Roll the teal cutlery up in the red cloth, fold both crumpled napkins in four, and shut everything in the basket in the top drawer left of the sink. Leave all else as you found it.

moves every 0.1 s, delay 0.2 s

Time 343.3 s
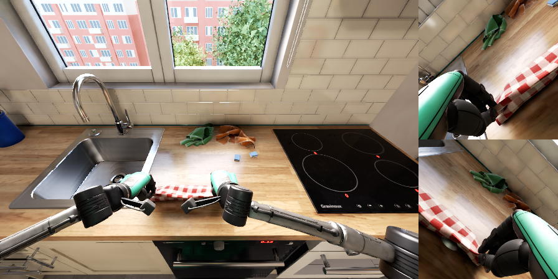C540 R506623322498598518485482597000t514537625i521548625m503546625r488547621l472549610e593588267 L449622321502599517487517402000t518455622i522443626m504449624r488451622l473449609e380571233 E500539

R500506497 L500506496
R500508495 L500507495
R500508495500500501500 L500508495
R501509495 L500508495
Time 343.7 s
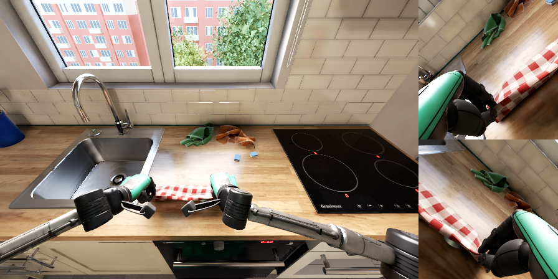C540 R506625321498598518485482597000t514537625i521548625m503546625r488547621l472549610e593589266 L449624320503599517487517402000t518455622i522443626m504449624r488451622l473449609e380571232 E500539

R501508496 L500508495501501500500
R500509496 L500508496
R500509496499500500500 L500509496500500500500
R500509497 L500509498499500500500
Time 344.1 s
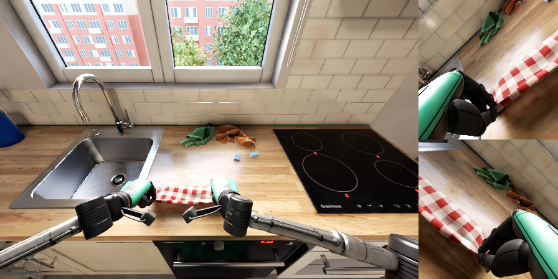C540 R506628320497598518486482597000t514537625i521548625m503546625r488547621l472549610e594589264 L449627318503598517487517402000t518455622i522443626m504449624r488451622l473449609e380571231 E500539

R500509498498500500500 L500509498498500501500
R500509499498500500500 L500509499498500501500
R500509500498500500500 L500509500498500500500
R500509502498500500500 L500509501497500500500
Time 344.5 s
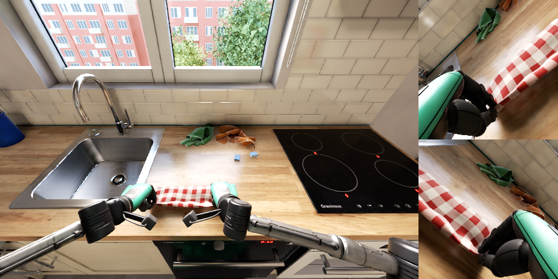C540 R506632318497599516485484598000t514538625i521548625m503546625r488547621l472549610e594590263 L449631317502599516486516402000t518455622i522443626m504449624r488451622l473449609e380572230 E500539

R500509503497500499500 L500509502497500500500
R500508503497500499500e497499505 L500508503497500501500
R500507504497500500500 L500506503497500501500
R500505503497500500500 L500504503497500500500
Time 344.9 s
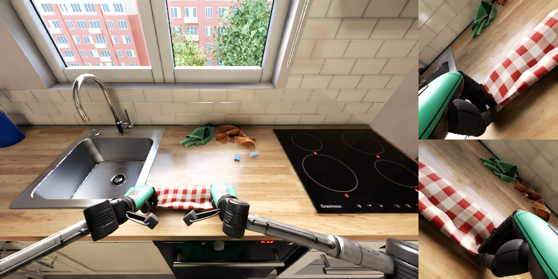C540 R506636319498599512485488598000t514538625i521548625m503546625r488547621l472549610e593591263 L449635317502599512486512402000t518455622i522443626m504449624r488451622l473449609e382575231 E500539

R500503502 L500502502
hold
L500501500
hold
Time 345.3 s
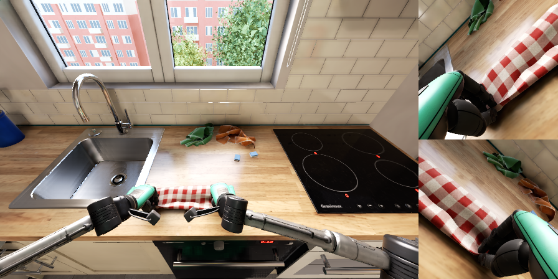C540 R506638320498600509486491599000t514538625i521548625m503546625r488547621l472549610e592590264 L449637318502600509486509401000t518455622i522443626m504449624r488451622l473449609e383576232 E500539

L500500500
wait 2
R500500498 L500499498
R500500497 L500499496
R500500495 L500500495
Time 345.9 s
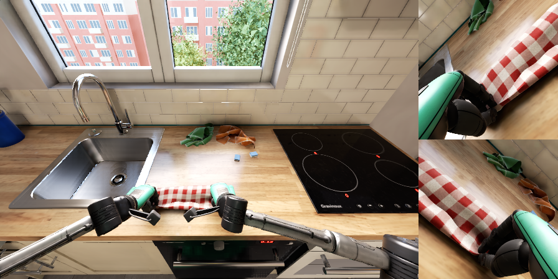C540 R506638320498600509485491599000t514538625i521548625m503546625r488547621l472549610e592591264 L449637318502600509486509401000t518455622i522443626m504449624r488451622l473449609e383577232 E500539

R500500494 L500500494
R500500495 L500500494
R500500496 L500499495
hold
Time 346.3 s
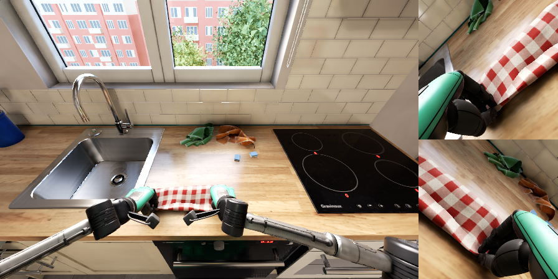C540 R506638318498600509485491599000t514538625i521548625m503546625r488547621l472549610e593591263 L449637316502600509486509401000t518455622i522443626m504449624r488451622l473449609e382576231 E500539

hold
hold
hold
hold
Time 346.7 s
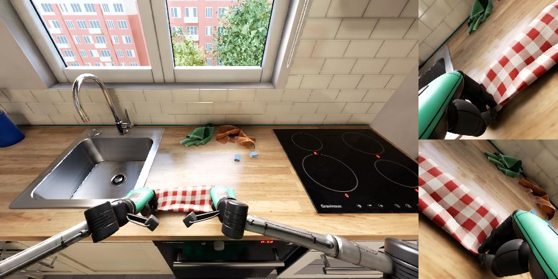C540 R506638317498600509485491599000t514538625i521548625m503546625r488547621l472549610e593591263 L449637315502600509486509401000t518455622i522443626m504449624r488451622l473449609e382575231 E500539

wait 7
Rt503521492i499490496m501498498r499503501l499503501 Lt500489495i498512495m500500499r499497501l499498501
Rt501499499i500511502m500517503r498514503l496515503 Lt498510503i499494501m500485503r498483503l497485503
R500499500t500472501i500531503m499537503r497539503l498538500 Lt497536504i499476501m500466503r499465502l496466501
Rt501459500i500544500m500546500r500543499l501541496 Lt498545503i499464500m500464502r499458498l500463497
Ri499535499m501532498r501531497l504527495 Lt499537500r501470497l502475496
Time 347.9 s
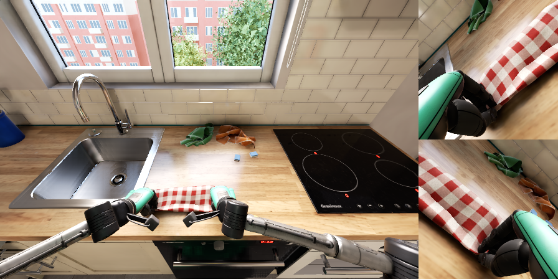C540 R506638317498600509485491599000t514539624i522550626m503550625r487552623l470554611e593591263 L449637315502600509486509401000t517455622i521442626m504445624r487446623l471445611e382575231 E500539

Rm501516497r503513497l503513496 Li500483498m500485498l502487496
Ri500509498r501505499l501505498 Ll502493497
Ll502496498
Ri500503499
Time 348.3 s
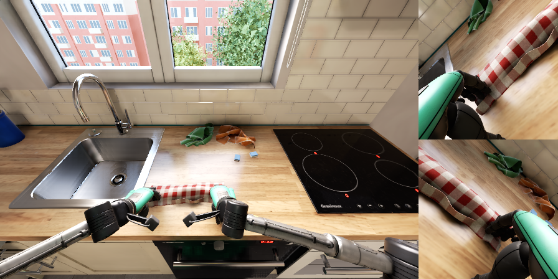C540 R506638317498600509485491599078t515499625i521591627m504595626r487594622l472594608e593591263 L449637315502600509486509401078t515500625i521407626m504409626r487405622l471407608e382575231 E500539

Rr500501500
R500499500
hold
R500498500 L500499500
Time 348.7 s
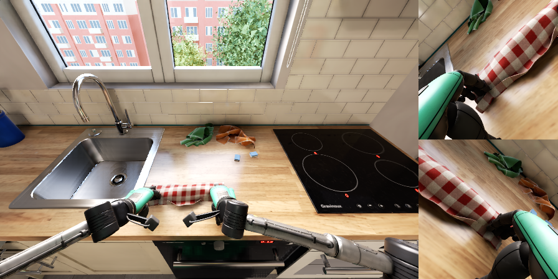C540 R506638317498600509485491599083t515497624i521596625m504596625r487596622l472597606e593591263 L449637315502600509486509401083t515502625i521404626m504404625r487404622l473406607e382575231 E500539

R500497500 L500497500
R500495500499500500500 L500495500499500501500
R500492500 L500492500
R501489501499500499500 L500489501498500500500
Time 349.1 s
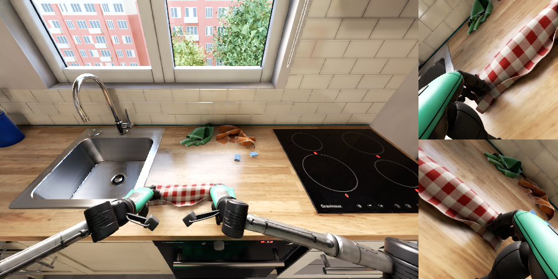C540 R506637317498600509485491599083t515497624i521596625m504596625r487596622l472597606e593591263 L449636315501600509486509401083t515502625i521404626m504404625r487404622l473406607e382575231 E500539

R501487501498500499500 L500486502498500500500
R501486501 L500485502498499501500
R501485503498500500500 L500486503498499501500
R501486506498500499500 L500486505498500500500
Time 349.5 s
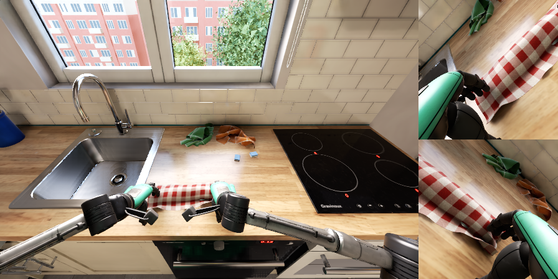C540 R506633317499600506485493599083t515497624i521596625m504596625r487596622l472597606e593590264 L449632315501600506487506401083t515502625i521404626m504404625r487404622l473406607e381573232 E500539

R501486509497500499500 L500487508498500500500
R502487511497500500500 L500487510498500500500
R503487513498500500500e500492510 L500487511497500501500
R503489513498500500500 L500488512
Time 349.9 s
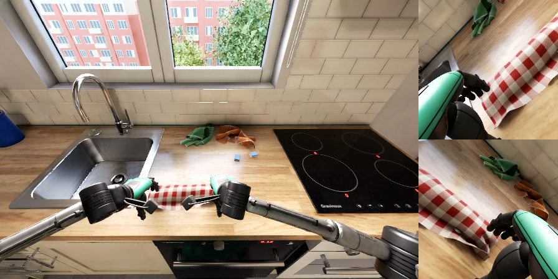C540 R507627320500600503485497599083t515497624i521596625m504596625r487596622l472597606e592589267 L449626318500600504487504401083t515502625i521404626m504404625r487404622l473406607e381573235 E500539

R503490514498500499500 L501490512498500500500
R502493513 L500493512
R501496514499500500500 L500496513499500500500
R501499514 L500499514
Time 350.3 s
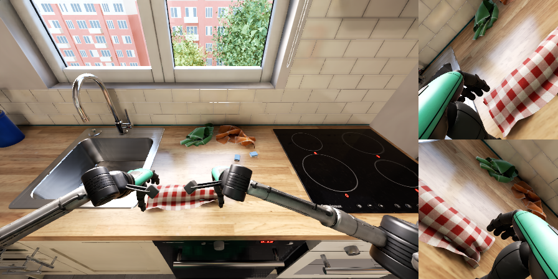C540 R508623325500600500485500599083t515497624i521596625m504596625r487596622l472597606e591586271 L449622322500600500487500401083t515502625i521404626m504404625r487404622l473406607e383575239 E500539

R501501514 L500501514
R501501514 L500502514
R501501513 L500502513
R501501511 L500501511
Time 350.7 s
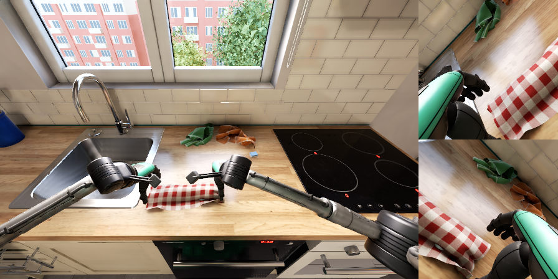C540 R508623331500600499485501599083t515497624i521596625m504596625r487596622l472597606e590585273 L449621328500600499487499401083t515502625i521404626m504404625r487404622l473406607e385578243 E500539

R501501508 L500500508
R501500505 L500500505
hold
L500500500
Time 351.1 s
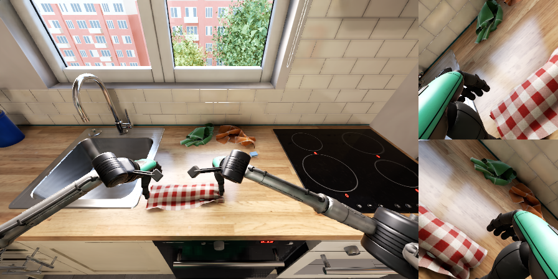C540 R509623335500600500485500599083t515497624i521596625m504596625r487596622l472597606e589585274 L449622332500600500487500401083t515502625i521404626m504404625r487404622l473406607e387580245 E500539

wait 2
R500502501 L500502500
R500504503 L500504500
R500507506 L499507500
R500509508 L499509500
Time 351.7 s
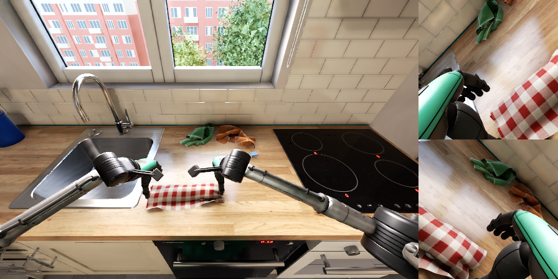C540 R509623335500600500485500599083t515497624i521596625m504596625r487596622l472597606e589585274 L449622332500600500487500401083t515502625i521404626m504404625r487404622l473406607e388580246 E500539

R500511509 L499510500
R500511509 L499510500
R501510508 L499510501
R501510508501500500500 L499510501
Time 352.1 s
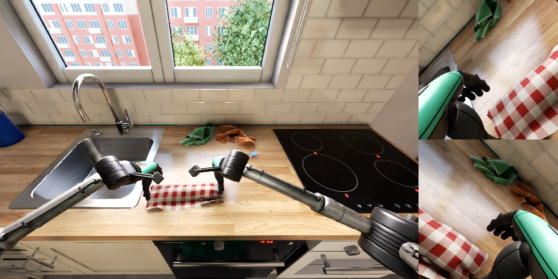C540 R508627338500600500485500599083t515497624i521596625m504596625r487596622l472597606e588585274 L449626332500600500487500401083t515502625i521404626m504404625r487404622l473406607e388581245 E500539

R501512506 L500511500
R500513503 L500512500
R500513500e499501499 L500512500
R499512498e500500499 L500511500
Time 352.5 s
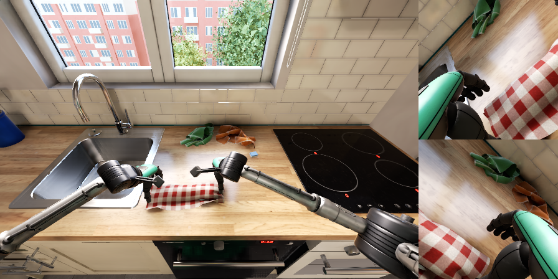C540 R509631341500600500485500599083t515497624i521596625m504596625r487596622l472597606e587586274 L449630333500600500487500401083t515502625i521404626m504404625r487404622l473406607e389582244 E500539

R500510496 L500510500
R500509493 L500510501
R500507492 L500508500
R500505493 L500505500
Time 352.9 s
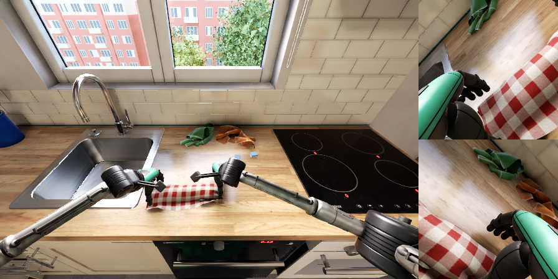C540 R509637341500600500485500599083t515497624i521596625m504596625r487596622l472597606e587587273 L449635333500600500487500401083t515502625i521404626m504404625r487404622l473406607e390583243 E500539

L500502500
L500501500
hold
hold
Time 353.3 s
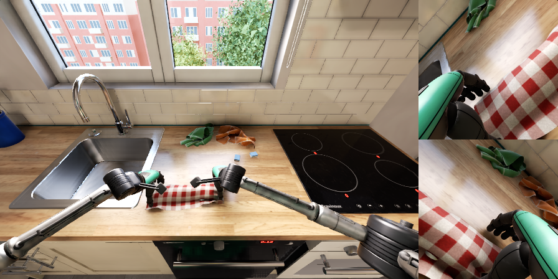C540 R509639338500600500485500599083t515497624i521596625m504596625r487596622l472597606e587588272 L449637333500600500487500401083t515502625i521404626m504404625r487404622l473406607e390584243 E500539

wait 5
R500500498 L500499500
R500499497 L500498500
R501499495 L500496500
R501498494 L500495500
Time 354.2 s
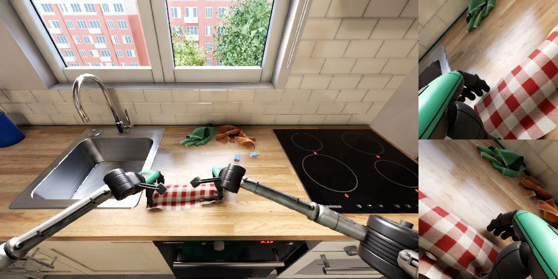C540 R509639338500600500485500599083t515497624i521596625m504596625r487596622l472597606e587588272 L449638333500600500487500401083t515502625i521404626m504404625r487404622l473406607e390584243 E500539

R500495493 L500492500
R499490494 L499489500
R499485496 L498484500e493491503
R499481498 L497481500
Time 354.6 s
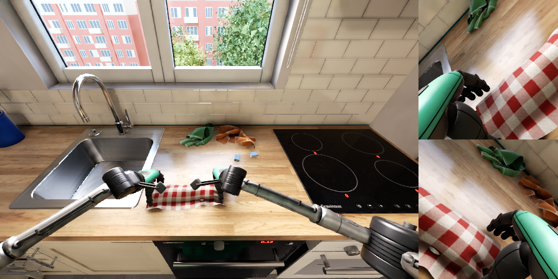C540 R509638336500600500485500599083t515497624i521596625m504596625r487596622l472597606e588588271 L448636333500600500487500401083t515502625i521404626m504404625r487404622l473406607e390584243 E500539

R498479500 L496479501
R496478500 L494479501501501500500
R492481499500501500500 L490480503502501499500
R487485499 L486481506503501499500
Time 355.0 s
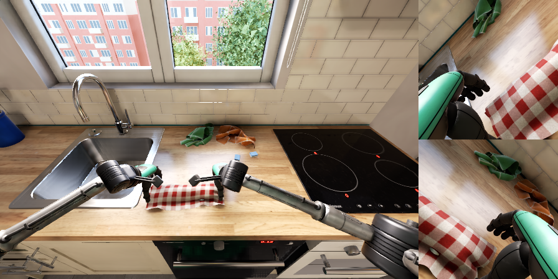C540 R508631335500600501485499599083t515497624i521596625m504596625r487596622l472597606e589587272 L447628333500600500487500401083t515502625i521404626m504404625r487404622l473406607e387580244 E500539

R481490499500501499500 L479482508504501499500
R477493499499502499500 L474483511506501499500
R475495499499502500500e477501511 L472485511507501499500
R474495499500502500500e477500511 L472485512507501498500
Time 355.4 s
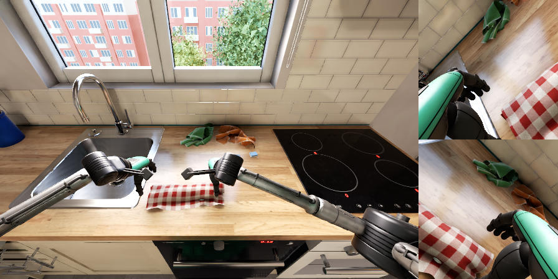C540 R503624335500600501486499599083t515497624i521596625m504596625r487596622l472597606e584587275 L442620335501600504486504401083t515502625i521404626m504404625r487404622l473406607e383574243 E500539

R473496498501502500500e475501510 L472484512507502498500
R472498497500502500500e473502508 L472485512507502499500
R470499498500502500500e472502507 L472485512507502499500
R469500499e471501506 L473486512507502499500
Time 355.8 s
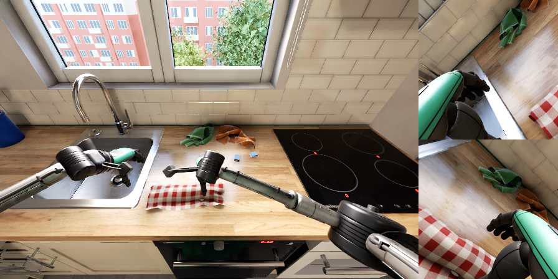C540 R493623334501600500490500599083t515497624i521596625m504596625r487596622l472597606e575587279 L431614340503599514484514402083t515502625i521404626m504404625r487404622l473406607e378565239 E500539

R472505499500501500500e474501504 L476489510506502499500
R477507499 L481491508505502499500
R485510499 L488494505
R492511499 L495497503
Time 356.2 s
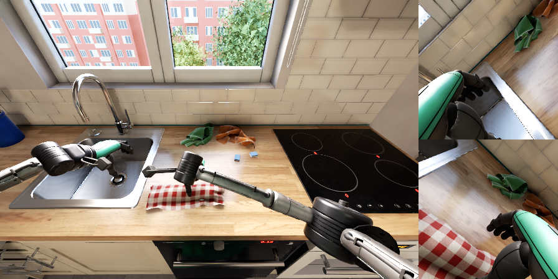C540 R481623333501600500492501600083t515497624i521596625m504596625r487596622l472597606e563588282 L420609345505597523481523405083t515502625i521404626m504404625r487404622l473406607e374555236 E500539

R497510499
R499506499 L500499500
R500503500
hold
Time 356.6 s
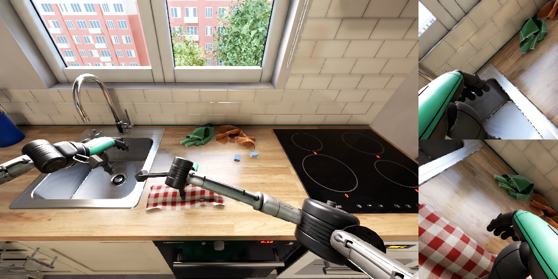C540 R476628333501600500492501600083t515497624i521596625m504596625r487596622l472597606e559589281 L416607347505597525480526405083t515502625i521404626m504404625r487404622l473406607e374553236 E500539

L500500500
hold
R500500500
R500503500
R500506500
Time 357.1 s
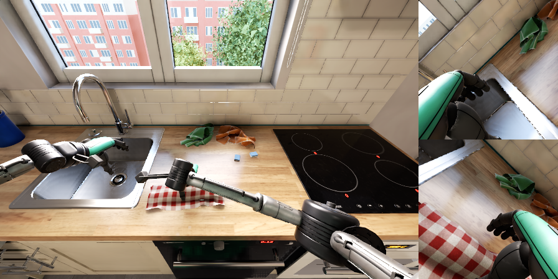C540 R476628333501600500492500600083t515497624i521596625m504596625r487596622l472597606e559589281 L416607347505597525480526405083t515502625i521404626m504404625r487404622l473406607e374553236 E500539

R500511501500501500500
R500514501
R499516501501500501500
R500516501
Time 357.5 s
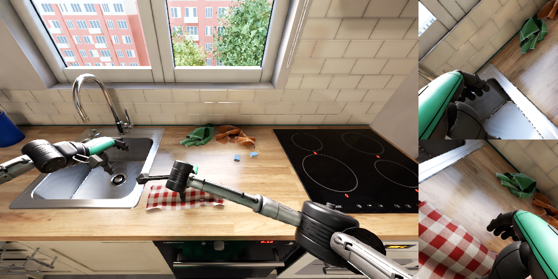C540 R476631333501600500492500600083t515497624i521596625m504596625r487596622l472597606e559590280 L416607347505597525480526405083t515502625i521404626m504404625r487404622l473406607e374553236 E500539

R500514500
R500509500
R500504500
hold
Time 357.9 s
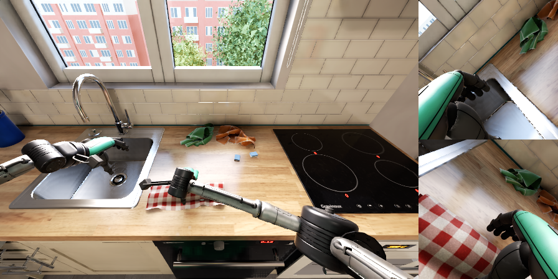C540 R476637334500600500492500600083t515497624i521596625m504596625r487596622l472597606e559591279 L416607347505597525480526405083t515502625i521404626m504404625r487404622l473406607e374553236 E500539

R500500500
hold
Rt500503500i500497500m500497500r500498500l501498501
Rt500509500i500492500m500491500r500492500l501493503
Rt500512500i500488500m500488500r500488500l501489503
Rt500512500i500488500m500488500r500488500l500489502
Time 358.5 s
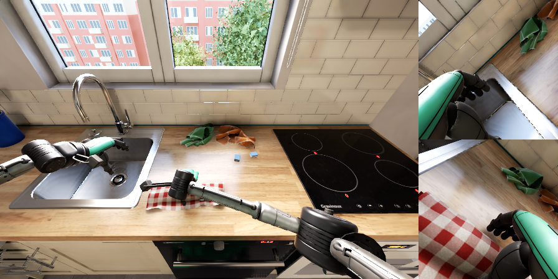C540 R476639334500600500492500600082t515498624i521595625m504596625r487596622l472596607e559592278 L416607347505597525480526405083t515502625i521404626m504404625r487404622l473406607e374553236 E500539

Rt500511500i500488500m500488500r500488500l500489500
Rt500511500i500489500m500489500r500489500l500490500
Ri500495500m500495500r500495500l500497500
Rt500498500i500499500r500496500l500497500
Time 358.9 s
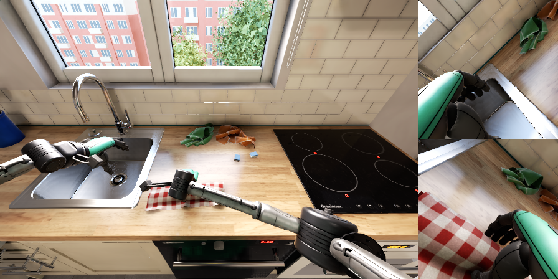C540 R476638334500600500492500600053t515512624i521580625m504581625r487582622l473582610e559592278 L416607347505597525480526405083t515502625i521404626m504404625r487404622l473406607e374553236 E500539

Rt500503499i500497499m500498499r500495500l500496500
Rt500507499i500495499m500497499r500494500l500495500
hold
Ri500496500
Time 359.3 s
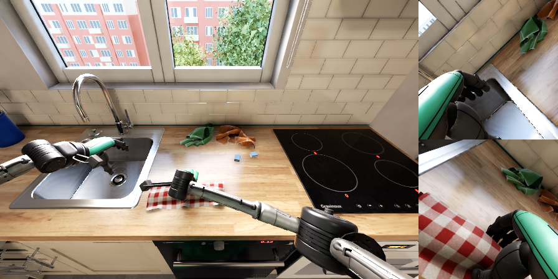C540 R476638334500600501492499600048t515513625i521576625m504576625r487574622l473576609e559591278 L416607347505597525480526405083t515502625i521404626m504404625r487404622l473406607e374553236 E500539

Rl500499500
Rm500497500
Rt500507499i500496499m500497500r500497499l500498500
Rt500507500i500496500m500497500r500496500l500497500
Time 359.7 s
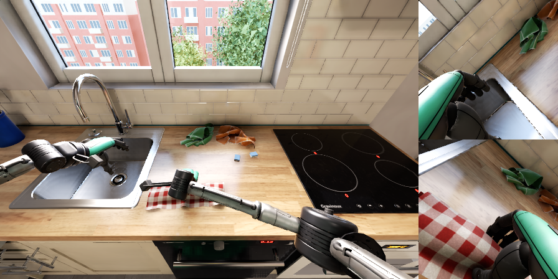C540 R476638334500600501492499600044t515515624i521574625m504575625r487572622l473572610e559591279 L416607347505597525480526405083t515502625i521404626m504404625r487404622l473406607e374553236 E500539

hold
Ri500496500m500497500
Rt500507499i500495499m500496500r500497499l500498500
Rr500497499
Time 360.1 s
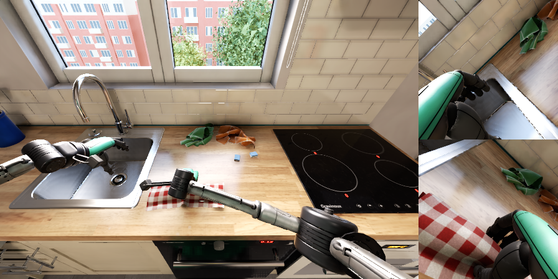C540 R476638334500600500492500600039t515518624i521572625m504573625r487569622l472570610e559591279 L416607347505597525480526405083t515502625i521404626m504404625r487404622l473406607e374553236 E500539

Rt500505499i500497499r500497499l500498500
Rt500504500i500497500
Rt500504500i500498500m501498500
Rt500503500
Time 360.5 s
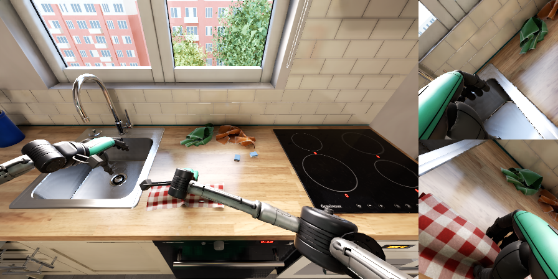C540 R476638334500600500492500600038t515518624i521571625m503572625r487568622l472568610e559591279 L416607347505597525480526405083t515502625i521404626m504404625r487404622l473406607e374553236 E500539

Rr501497500
Rl500499500
hold
Rt500503500
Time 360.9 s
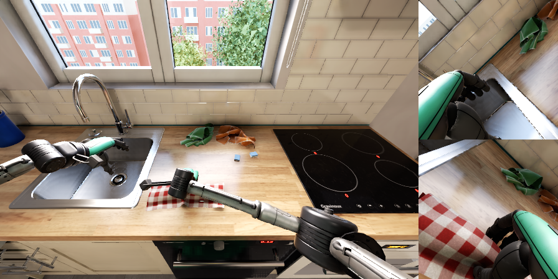C540 R476638334500600500492500600039t515517624i521570625m504572626r487567622l472567610e559591279 L416607347505597525480526405083t515502625i521404626m504404625r487404622l473406607e374553236 E500539

hold
Ri500499500
Rt500503500
hold
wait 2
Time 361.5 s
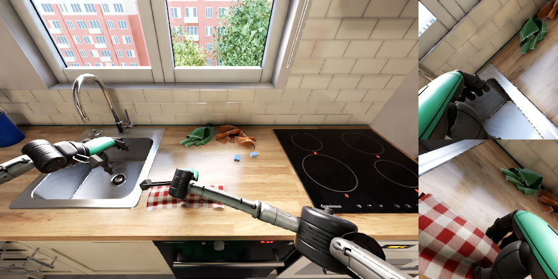C540 R476638334500600500492500600039t515517624i521570626m504572626r488566622l472566610e559591279 L416607347505597525480526405083t515502625i521404626m504404625r487404622l473406607e374553236 E500539

hold
hold
hold
hold
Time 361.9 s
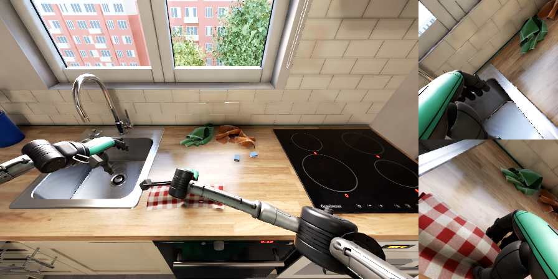C540 R476638334500600500492500600039t515517625i521570626m504571626r488566622l472566610e559591279 L416607347505597525480526405083t515502625i521404626m504404625r487404622l473406607e374553236 E500539

hold
hold
hold
hold
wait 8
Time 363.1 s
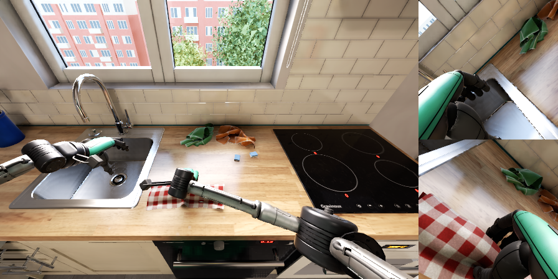C540 R476638334500600500492500600039t515517625i521570626m504571626r488566622l472566610e559591279 L416607347505597525480526405083t515502625i521404626m504404625r487404622l473406607e374553236 E500539

hold
hold
hold
hold
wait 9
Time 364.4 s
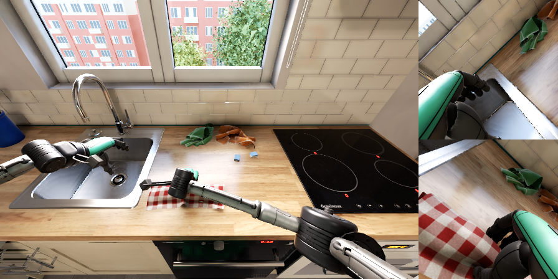C540 R476638334500600500492500600039t515517625i521570626m504571626r488566622l472566610e559591279 L416607347505597525480526405083t515502625i521404626m504404625r487404622l473406607e374553236 E500539

hold
hold
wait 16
R501502500
Rt501507499i500496499m500497499
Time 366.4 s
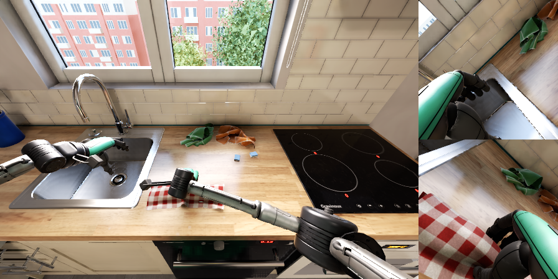C540 R476638334500600500492500600039t515517625i521570626m504571626r488566622l472566610e559591279 L416607347505597525480526405083t515502625i521404626m504404625r487404622l473406607e374553236 E500539

R500501501t501510499i500495499m500496499
R500500501
R500499501i500496499r500498500l500499500
Rt500507499i500496499m500497499
